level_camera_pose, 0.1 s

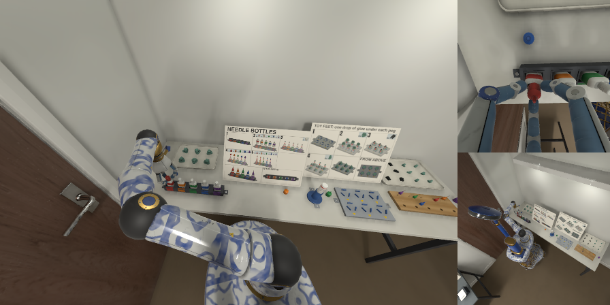R -305 637 428, 0 100 -1, 79 -1 -61, 28, tips 0 -22 146, 19 11 146, -19 11 146. Base. Camera 1507, 0 73 69, 100 0 0
R424659357500600499579499439028t500500500i500500500m500500500 B500500500

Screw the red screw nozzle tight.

R424659357501600499598499478027i501501500
